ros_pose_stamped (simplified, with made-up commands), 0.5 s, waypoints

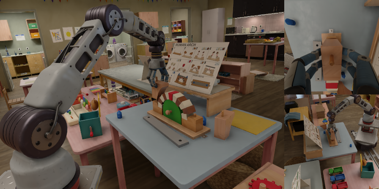R 902 -363 189, 0 0 -100, 54 -84 0, 41, tips 18 -28 146, 18 29 146, -18 29 146, -18 -28 146. Base. Camera -126 -319 472, 95 5 -31, 2 -100 -9
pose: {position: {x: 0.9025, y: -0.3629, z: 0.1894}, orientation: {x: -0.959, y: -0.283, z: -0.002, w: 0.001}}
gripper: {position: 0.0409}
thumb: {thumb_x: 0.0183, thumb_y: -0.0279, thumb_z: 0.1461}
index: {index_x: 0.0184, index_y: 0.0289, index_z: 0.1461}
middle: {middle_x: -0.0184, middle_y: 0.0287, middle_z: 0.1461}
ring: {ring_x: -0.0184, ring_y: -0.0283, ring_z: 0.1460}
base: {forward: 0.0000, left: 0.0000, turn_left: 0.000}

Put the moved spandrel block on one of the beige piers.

pose: {position: {x: 0.9018, y: -0.3631, z: 0.1701}, orientation: {x: -0.958, y: -0.287, z: -0.008, w: 0.001}}
gripper: {position: 0.0262}
thumb: {thumb_x: 0.0183, thumb_y: 0.0004, thumb_z: 0.1346}
index: {index_x: 0.0184, index_y: -0.0102, index_z: 0.1285}
middle: {middle_x: -0.0184, middle_y: -0.0113, middle_z: 0.1285}
ring: {ring_x: -0.0184, ring_y: 0.0101, ring_z: 0.1286}
